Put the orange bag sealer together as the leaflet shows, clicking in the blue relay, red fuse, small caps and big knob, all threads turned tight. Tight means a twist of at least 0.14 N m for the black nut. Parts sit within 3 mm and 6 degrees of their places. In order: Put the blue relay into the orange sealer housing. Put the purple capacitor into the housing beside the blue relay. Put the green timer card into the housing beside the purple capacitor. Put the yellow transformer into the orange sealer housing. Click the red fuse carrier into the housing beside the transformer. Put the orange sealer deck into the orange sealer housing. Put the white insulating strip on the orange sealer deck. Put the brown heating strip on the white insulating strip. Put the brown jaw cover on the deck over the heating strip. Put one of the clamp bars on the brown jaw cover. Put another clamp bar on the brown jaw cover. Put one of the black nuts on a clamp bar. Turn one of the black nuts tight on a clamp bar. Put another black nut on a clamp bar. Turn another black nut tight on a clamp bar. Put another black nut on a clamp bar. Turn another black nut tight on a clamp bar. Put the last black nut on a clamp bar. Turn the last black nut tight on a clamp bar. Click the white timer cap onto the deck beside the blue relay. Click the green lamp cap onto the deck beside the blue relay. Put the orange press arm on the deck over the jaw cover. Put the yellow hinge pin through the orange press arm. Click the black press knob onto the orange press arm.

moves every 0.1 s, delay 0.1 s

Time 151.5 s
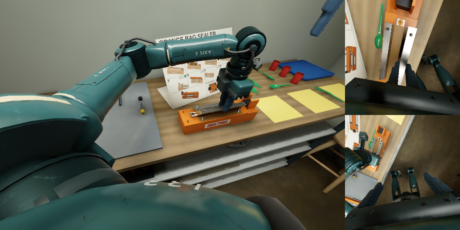C546 R568513298501600500583499444110e586472226 L548580337500600500526500403017e474538340 E534546

L499500501
hold
hold
L500504500
L500507501
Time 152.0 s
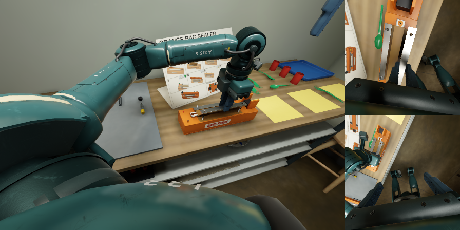C546 R568513298501600500583499444110e586472226 L548580337501600500526500403017e474538340 E534546

L500506501
hold
hold
hold
L500501499
L500503499
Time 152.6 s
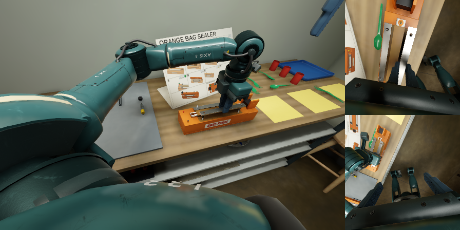C546 R569513298501600500583499444110e586472226 L548582337501600500526500403017e474539340 E534546

L500505499
L500505500
L500505500
L500505500
L500505500
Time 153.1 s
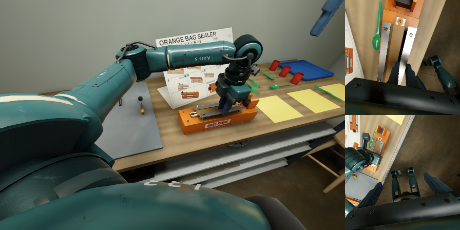C546 R569513298501600500583499444110e586472226 L548584337500600500526500403017e473540340 E534546

L500505500
L500505500
L500505500
L500505500
L500505500
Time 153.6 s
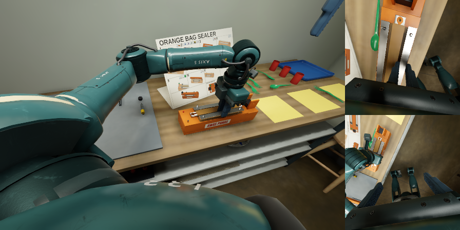C546 R569513298501600500583499444110e586472226 L548587337501600500526500403017e473541340 E534546

L500500500
hold
hold
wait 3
L500500500500500500510
L500500500500500501508
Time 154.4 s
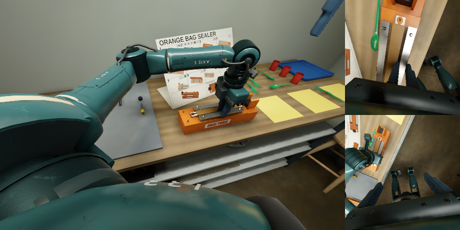C546 R569513298501600500583499444110e586472226 L548587337500600500526500403017e473541340 E534546

hold
hold
hold
hold
hold
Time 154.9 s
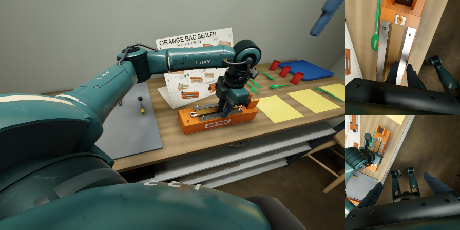C546 R568513298501600500583499444110e586472226 L548587337500600500526500403025e474541340 E534546

hold
L494486501
L485474503
L469476506500498499500
L453488509500497500511
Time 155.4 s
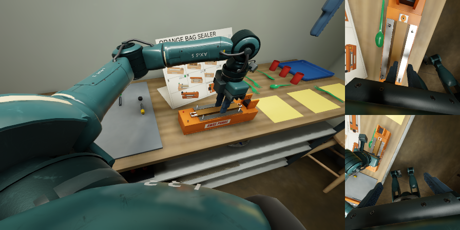C546 R568513298501600500583499444110e586472226 L544580337500600500526500404025e471539340 E534546

L445496511
L444499511499498500500
L444501510499497500500
L444502510500497501500
L444502510500497501500
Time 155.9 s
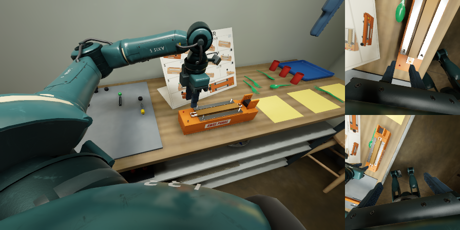C546 R569513298501600500583499444110e587472226 L515578343501600500531500405036e444539341 E534546

L444501511
L444502511500498501500
L444503511500497501500
L444504511499497500500
L444504510499497500500
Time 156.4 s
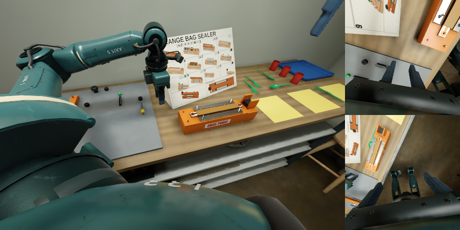C546 R568513298501600500583499444110e586472226 L489579348500600501535500406036e417539331 E534546

L445505510500497501500
L445506511500497501500
L444507511
L444506511500498500500
L444506511500497500500
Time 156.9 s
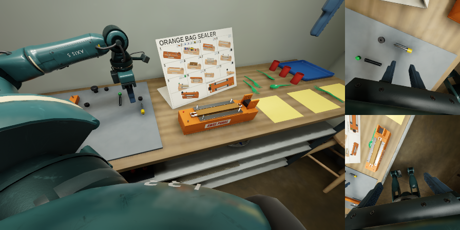C546 R569513298501600500583499444110e587472226 L456583354500600500540500408036e396536313 E534546

L445506511500497500500
L445507511500497501500e484497474
L445507511500497501500
L445506511500497500500
L444506510500497500500
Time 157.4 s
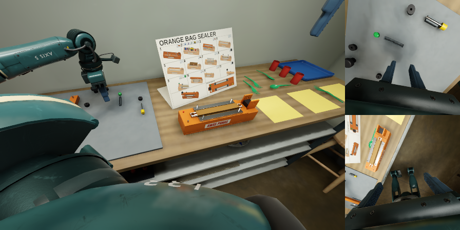C546 R568513298501600500583499444110e587472226 L427586360500600500545499411036e387533298 E534546

L446506510
L449506510501498501500
L459505508500498501500e498501495
L470503505500498501500e499503498
L485501503
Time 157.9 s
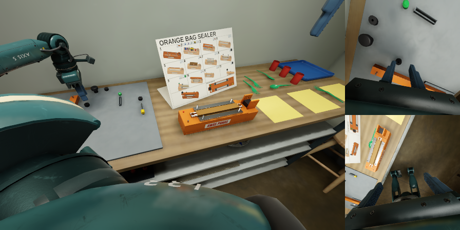C546 R569513298501600500583499444110e587472226 L401589365500600500548499412036e384532292 E534546

hold
L500500501
hold
L500502500
L500512500
L500521500500500499500
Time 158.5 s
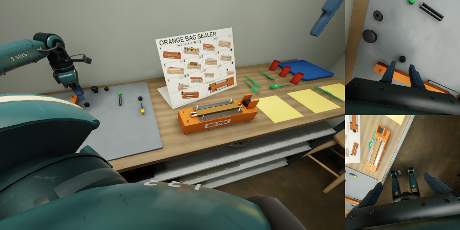C546 R568513298501600500583499444110e586472226 L399589365500600500549500413036e384532291 E534546

L500524500
L500521500
L500517500
L500513500
L500507500
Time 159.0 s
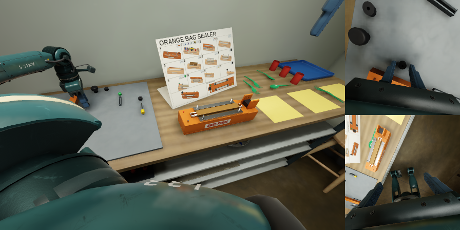C546 R568513298501600500583499444110e586472226 L399600365500600500549500413036e384532292 E534546

hold
hold
L500500500500500500464
hold
hold
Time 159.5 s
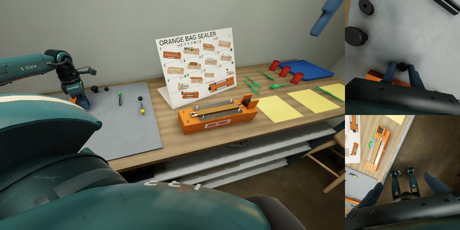C546 R568513298501600500583499444110e586472226 L399602365500600500549500413029e384532293 E534546

hold
hold
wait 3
L500484500
L500467500
L500454500e498501495
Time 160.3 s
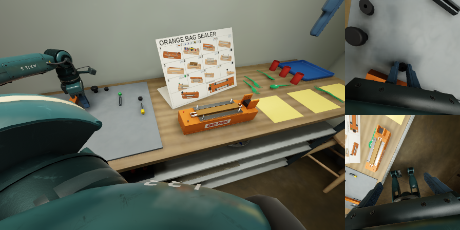C546 R569513298501600500583499444110e586472226 L399600365501600500549500413020e384532292 E534546

L503450500e500502500
L517458496499496500500e501502503
L534471491499493500500
L546484488500491500500
L551494487500491500500
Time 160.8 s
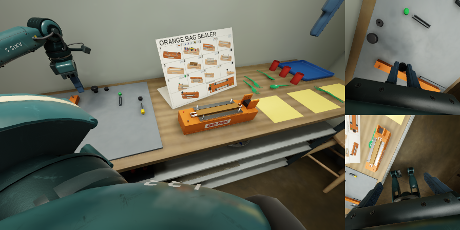C546 R569513298501600500583499444110e586472226 L406578364501600500553500415020e384532292 E534546

L553499486500491500500
L554500486500491500500
L553500486500491499500
L554500486500491499500
L553501486499491499500
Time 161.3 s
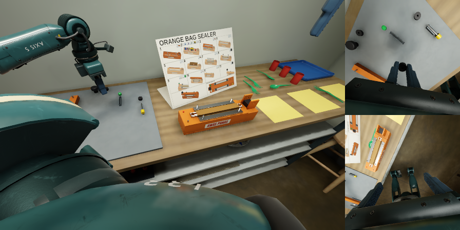C546 R568513298501600500583499444110e586472226 L433576356500600501567500425020e387533298 E534546

L553501486499491500500
L553500486500491500500
L553500487500491500500
L554500487500491499500
L553500486500491499500e532505534
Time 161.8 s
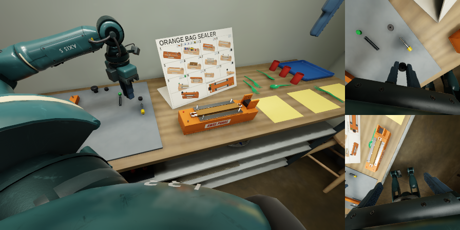C546 R568513298501600500583499444110e586472226 L462576349500600500578500437020e397536314 E534546

L553500486500490500500e537503534
L553500487500490500500
L553500487500491500500
L553500487500491499500
L553500486500491499500
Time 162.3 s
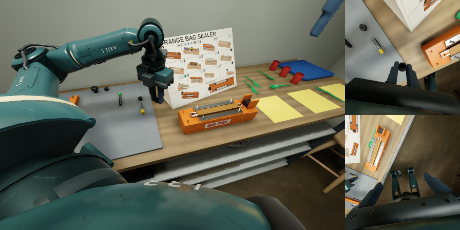C546 R569513298501600500583499444110e586472226 L490576342500600500587500451020e417539331 E534546

L553500486500491499500
L553500486500491500500
L551501487500491500500e553498511
L546504488501492500500e544498507
L537508490501493499500
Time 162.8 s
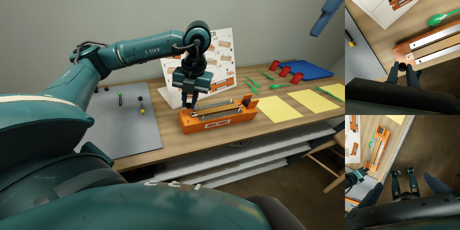C546 R568514298501600500583499444110e586472226 L518577335499600499594500466020e445540341 E534546

L525511494500495499500
L513511497500497499500
L505508499
hold
hold
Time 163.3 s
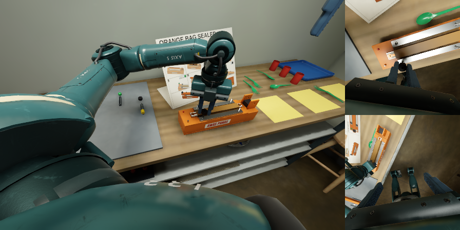C546 R568513298501600500583499444110e586472226 L530581332500600500597500474020e456541342 E534546

hold
L499501500
L499503500499500500500
L500504500
L500505500
L500506500
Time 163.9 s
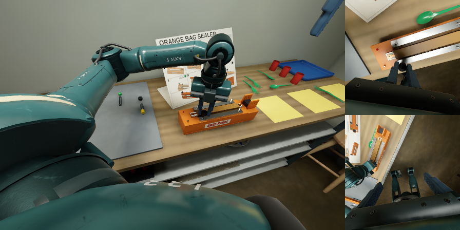C546 R568513298501600500583499444110e586472226 L530582332500600499597500474020e456542342 E534546

L500506500
L500506500
L500506500
L500506500
L500506500
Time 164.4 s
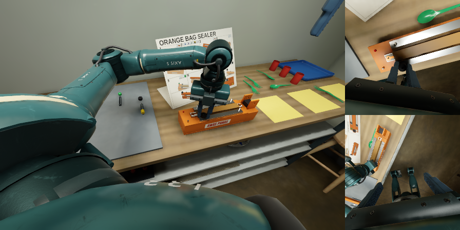C546 R569513298501600500583499444110e586472226 L530586332500600500597500474020e456543341 E534546

L500506500
L500500500
hold
hold
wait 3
L500500499500511500504
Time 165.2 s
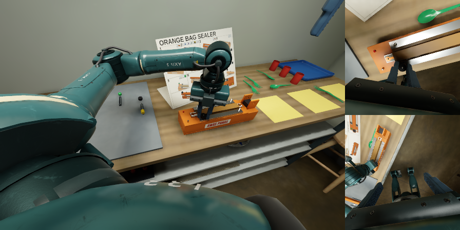C546 R569513298501600500583499444110e586472226 L530586332500600500597500474020e456544341 E534546

L500500499500523500500
L500500499500537500500
L500500499500547500500
L500500499500552500500
L500500499500553500500
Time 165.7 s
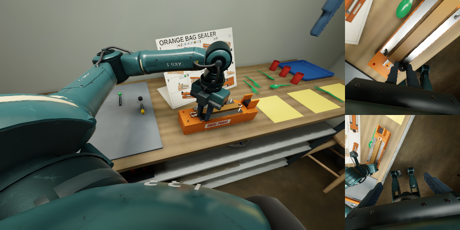C546 R569513298501600500583499444110e586472226 L530586332500600500566500425021e456543341 E534546

L500500499500553500500
L500500500500553500500
L500500500500553500500
L500500500500553500500
L500500500500553500500
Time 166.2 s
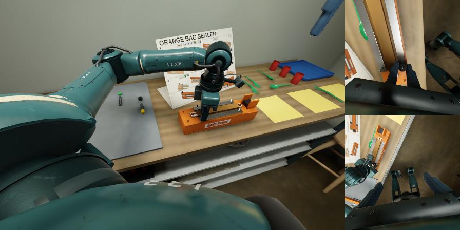C546 R568513298501600500583499444110e586472226 L530586332500600500485500401021e456543341 E534546

L500500500500553500500
L500500500500553500500
L500500500500553500500
L500500500500553500500
L500500500500553500500
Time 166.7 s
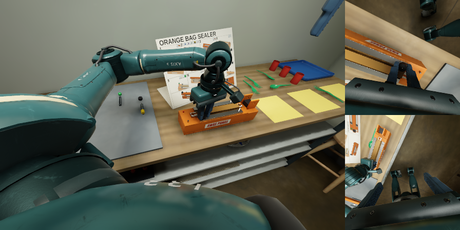C546 R568513298501600500583499444110e586472226 L530586332500600500406500465021e456543341 E534546

L500500500500553500500
L500500500500553500500
L500500500500553500500e501496500
L500500500500553500500
L500500500500553500500
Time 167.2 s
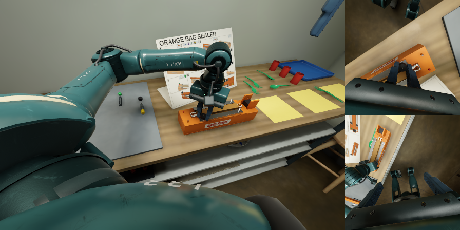C546 R568514298501600500583499444110e586473226 L530587332500600500418500557021e455542341 E534546

L500500500500552500500
L500499500500543500500
L500499500500531500500
L500499500500517500500
hold
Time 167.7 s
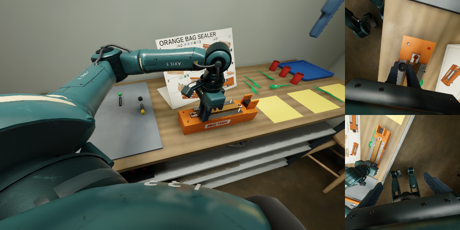C546 R569514298501600500583499444110e587472226 L530587332500600500475500597021e455542341 E534546

hold
hold
L500499500500489500510
L500499500500476500508
L500500500500462500500
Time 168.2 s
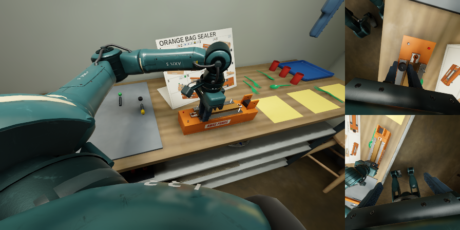C546 R569514298501600500583499444110e587472226 L530587332500600500470500595030e455542342 E534546

L500501500500452500500
L500501499500447500500
L500500499500447500500
L500500500500446500500e501499500
L500500500500446500500
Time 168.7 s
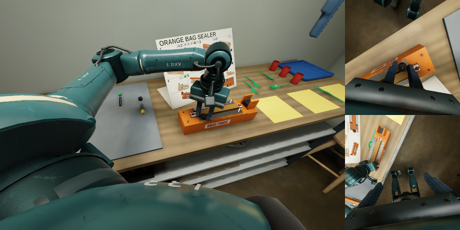C546 R568514298501600500583499444110e587472226 L530587332500600500407500538029e455543341 E534546

L500500500500446500500
L500500500500446500500
L500500500500446500500
L500500500500446500500
L500500500500446500500e500498500
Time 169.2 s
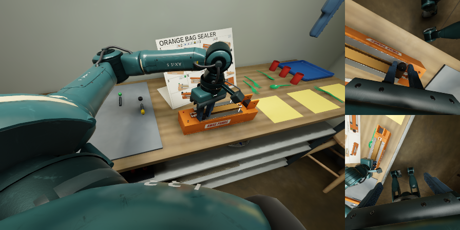C546 R569514298501600500583499444110e587472226 L530587332500600500417500444029e456543341 E534546

L500500500500446500500
L500500500500446500500
L500501500500446500500
L500500500500446500500
L500500500500446500500
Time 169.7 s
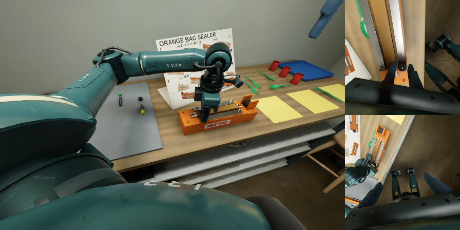C546 R568514298501600500583499444110e587472226 L530587332500600499501499400029e456544341 E534546

L500500500501446500500
L500500500501446500500
L500500500500446500500e501499500
L500500500500446500500
L500500500500446500500
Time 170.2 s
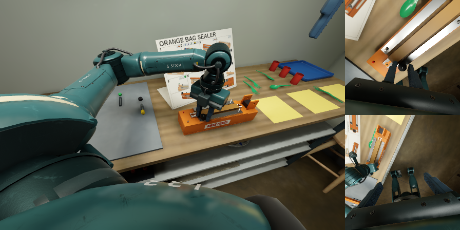C546 R569514298501600500583499444110e587472226 L530587332500600500584500445029e456544341 E534546

L500500500500447500500
L500500500500447500500
L500500500500446500500
L500500500500445500500
L500500500500448500500e501499500
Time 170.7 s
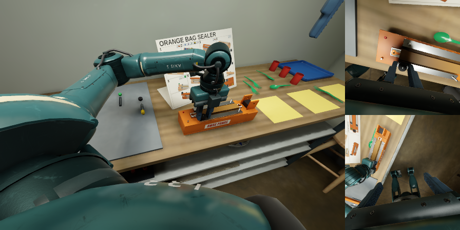C546 R569514298501600500583499444110e587472226 L530587332500600500592500539029e456545341 E534546

L500500500500457500500
L500499500500470500487
L500500500500494500500
L500500500500517500500
L500500500500536500500
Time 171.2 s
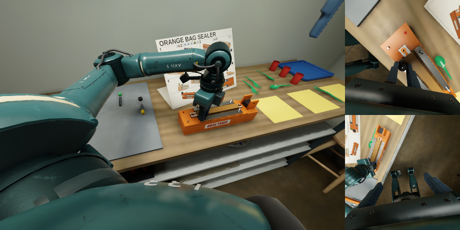C546 R568514298501600500583499444110e587472226 L530587332500600500564500577021e456545341 E534546

L500500500500548500500
L500500500500553500494
L500500500500554500500
L500500500500554500500
L500500500500554500500
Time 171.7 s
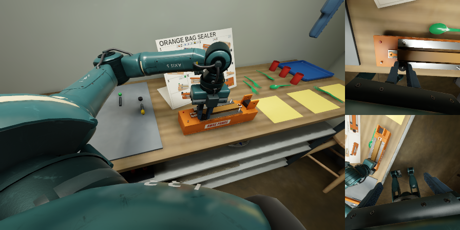C546 R568514298501600500583499444110e587472226 L530587332500600500600500499021e456545341 E534546

L500500500500554500500
L500500500500554500500
L500500500500554500500
L500500500500554500500
L500500500500554500500
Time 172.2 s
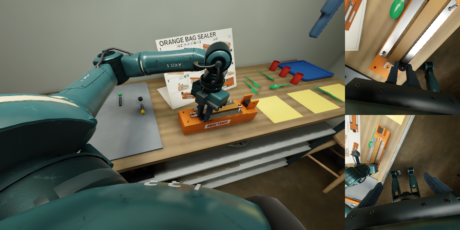C546 R568514298501600500583499444110e587472226 L530587332500600500555500417021e456544341 E534546

L500500500500554500500
L500500500500554500500
L500500500500554500500
L500500500500554500500
L500500500500554500500
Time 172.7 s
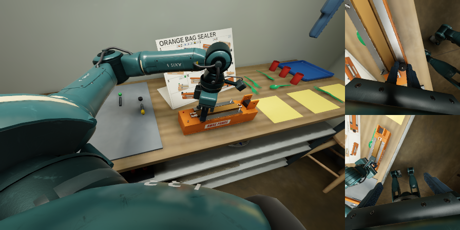C546 R569514298501600500583499444110e587472226 L530587332500600500461500408021e456544341 E534546

L500500500500554500500
L500500500500554500500e498494501
L500500500500554500500
L500500500500554500500
L500500500500554500500
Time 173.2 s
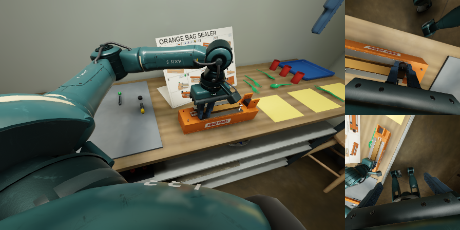C546 R568512298501600500583499444110e586472226 L530585332500600500402500482021e455541342 E534546

L500500500500553500500
L500500500500553500500
L500500500500554500500
L500500500500554500500
L500500500500552500500
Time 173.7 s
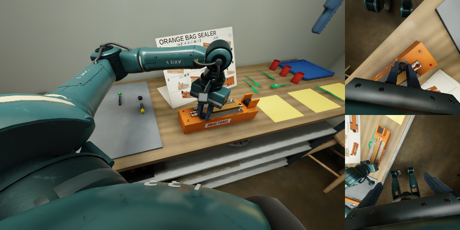C546 R568512298501600500583499444110e586472226 L530585332500600500430500571021e455541342 E534546

L500500500500543500500
L500500500500532500500
L500500500500517500500
L500500500500506500500
hold
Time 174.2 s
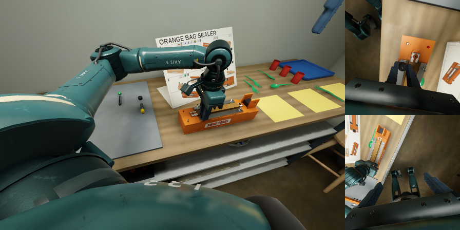C546 R568512298501600500583499444110e586472226 L530586332500600500480500598021e455541342 E534546

hold
L500500500500489500510
L500500500500476500508
L500500500500462500500
L500500499500452500500
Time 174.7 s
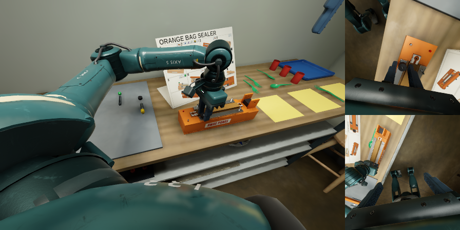C546 R568512298501600500583499444110e586472226 L530585332500600500459500591029e455541342 E534546

L500500499500447500500e500498500
L500500500500446500500
L500500501500447500500
L500500500500446500500
L500500500500446500500
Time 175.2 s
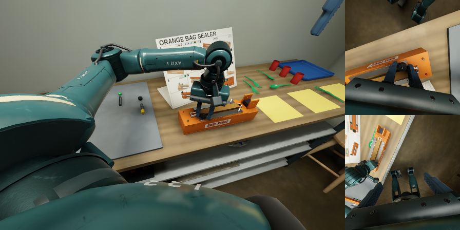C546 R569513298501600500583499444110e586472226 L530586332500600500402500519029e455542342 E534546

L500500500500447500500
L500500500500446500500
L500500500500446500500
L500500500500446500500
L500500500500446500500e500498500
